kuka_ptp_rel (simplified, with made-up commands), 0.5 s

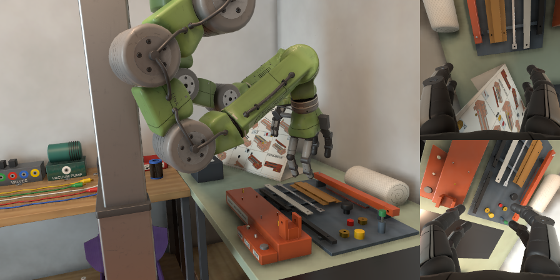R joints -12 -58 67 113 143 130 118, 342 -102 215, 26 22 -94, 81 47 34, 80, tips 18 -52 147, 18 45 147, -18 45 147, -18 -45 147. L joints 20 -4 64 57 127 151 95, 517 317 206, 9 -12 -99, -99 12 -10, 126, tips 18 74 147, 18 -74 147, -18 -74 147, -18 74 147. Torso joints 808. Base. Camera -116 -852 472, 25 94 -22, 96 -27 -6

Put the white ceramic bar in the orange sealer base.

R: PTP_REL {A1 -11.49, A2 -1.27, A3 -10.98, A4 9.75, A5 4.02, A6 -16.87, A7 0.63}
R: GRIP(41.2)
R: SET_thumb({thumb_x 0.0, thumb_y 15.9, thumb_z 0.0})
R: SET_index({index_x 0.0, index_y -18.7, index_z 0.1})
R: SET_middle({middle_x 0.0, middle_y -18.7, middle_z 0.1})
R: SET_ring({ring_x 0.0, ring_y 18.8, ring_z 0.1})
L: PTP_REL {A1 -0.03, A2 0.18, A3 -0.15, A4 -0.08, A5 0.04, A6 -0.07, A7 0.08}
